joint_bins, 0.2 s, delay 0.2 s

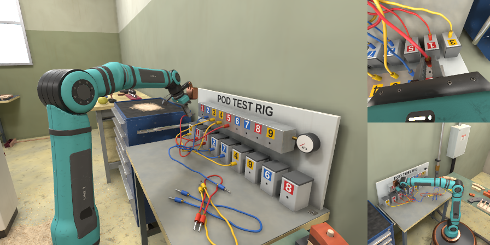R joints -18 1 95 -16 61 37, 745 159 202, 45 -11 -89, 25 97 0, 14. Camera -61 -607 479, 68 68 -28, 70 -71 -2

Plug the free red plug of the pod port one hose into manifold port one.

128 129 127 127 129 130 1
